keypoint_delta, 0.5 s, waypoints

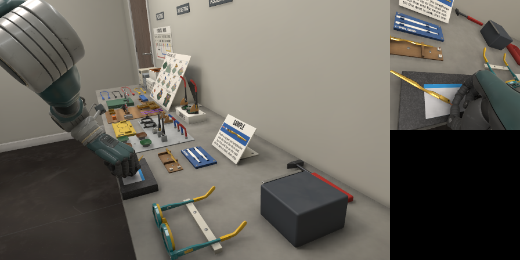R -217 364 640, 2 100 8, 97 0 -23, 0, tips 18 40 106, 19 52 108, 6 44 68, -10 40 61, -21 40 55. Base. Camera 382, -3 35 94, 100 7 0

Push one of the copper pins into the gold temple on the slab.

R500487488499500499499500500t500503499i500497498m500501497r500502496l500501497 B500500500
